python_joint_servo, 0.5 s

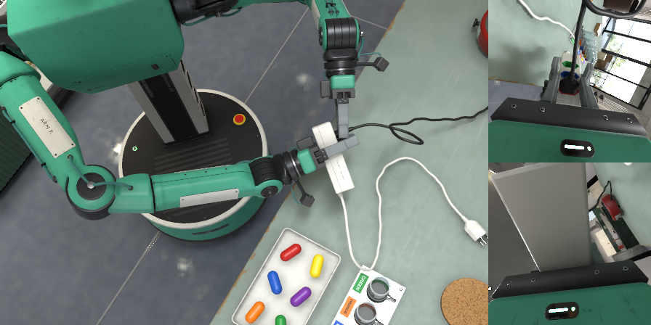R joints 74 -19 -109 67 -109 -27 -51, 433 458 158, -8 99 15, -50 9 -86, 48. L joints -33 39 48 141 69 -62 86, 412 444 167, 83 -22 -51, 50 -8 86, 34. Torso joints 591. Camera 905 268 1208, -42 -4 -91, 23 96 -15
right.servo_j([1.298, -0.335, -1.895, 1.168, -1.905, -0.465, -0.889])
right.gripper.move(0.048)
left.servo_j([-0.577, 0.673, 0.840, 2.452, 1.210, -1.085, 1.499])
left.gripper.move(0.034)
torso.move(0.591)

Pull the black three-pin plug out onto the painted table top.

right.servo_j([1.306, -0.321, -1.906, 1.180, -1.915, -0.484, -0.871])
right.gripper.move(0.038)
left.servo_j([-0.597, 0.680, 0.942, 2.367, 1.313, -1.104, 1.400])
left.gripper.move(0.000)
